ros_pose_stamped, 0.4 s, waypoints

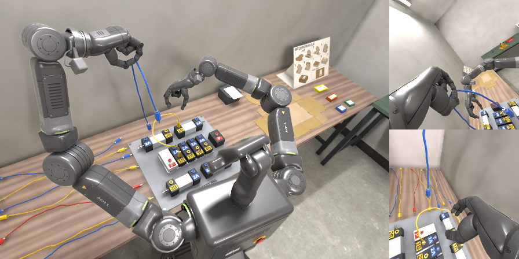R 511 16 1150, -25 18 -95, 59 80 0, 44, tips 14 17 125, 24 76 125, 7 76 125, -10 40 66, -21 39 59. L 395 188 1479, 14 -55 -82, -23 79 -57, 0, tips 17 -39 107, 19 -53 109, 7 -45 63, -10 -43 56, -22 -42 51. Base. Camera -171 291 1863, 56 -32 -76, -39 -92 10
right_pose: {position: {x: 0.5110, y: 0.0164, z: 1.1504}, orientation: {x: -0.309, y: -0.938, z: -0.049, w: 0.149}}
right_gripper: {position: 0.0442}
right_thumb: {thumb_x: 0.0144, thumb_y: 0.0172, thumb_z: 0.1247}
right_index: {index_x: 0.0239, index_y: 0.0765, index_z: 0.1251}
right_middle: {middle_x: 0.0067, middle_y: 0.0763, middle_z: 0.1253}
right_ring: {ring_x: -0.0101, ring_y: 0.0400, ring_z: 0.0659}
right_little: {little_x: -0.0212, little_y: 0.0392, little_z: 0.0594}
left_pose: {position: {x: 0.3950, y: 0.1879, z: 1.4791}, orientation: {x: -0.132, y: 0.946, z: -0.294, w: 0.032}}
left_gripper: {position: 0.0000}
left_thumb: {thumb_x: 0.0175, thumb_y: -0.0395, thumb_z: 0.1070}
left_index: {index_x: 0.0190, index_y: -0.0527, index_z: 0.1090}
left_middle: {middle_x: 0.0067, middle_y: -0.0452, middle_z: 0.0630}
left_ring: {ring_x: -0.0101, ring_y: -0.0432, ring_z: 0.0557}
left_little: {little_x: -0.0218, little_y: -0.0418, little_z: 0.0508}
base: {forward: 0.0000, left: 0.0000, turn_left: 0.000}

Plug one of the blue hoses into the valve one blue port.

right_pose: {position: {x: 0.5134, y: 0.0761, z: 1.1455}, orientation: {x: -0.310, y: -0.938, z: -0.049, w: 0.149}}
right_gripper: {position: 0.0444}
right_thumb: {thumb_x: 0.0145, thumb_y: 0.0170, thumb_z: 0.1247}
right_index: {index_x: 0.0239, index_y: 0.0765, index_z: 0.1250}
right_middle: {middle_x: 0.0066, middle_y: 0.0764, middle_z: 0.1253}
right_ring: {ring_x: -0.0102, ring_y: 0.0399, ring_z: 0.0659}
right_little: {little_x: -0.0215, little_y: 0.0393, little_z: 0.0587}
left_pose: {position: {x: 0.3904, y: 0.1855, z: 1.4927}, orientation: {x: -0.114, y: 0.946, z: -0.300, w: 0.035}}
left_thumb: {thumb_x: 0.0183, thumb_y: -0.0479, thumb_z: 0.1024}
left_index: {index_x: 0.0208, index_y: -0.0436, index_z: 0.1030}
left_middle: {middle_x: 0.0067, middle_y: -0.0452, middle_z: 0.0631}
left_ring: {ring_x: -0.0102, ring_y: -0.0435, ring_z: 0.0555}
left_little: {little_x: -0.0214, little_y: -0.0417, little_z: 0.0510}
base: {forward: 0.0001, left: 0.0002, turn_left: 0.000}
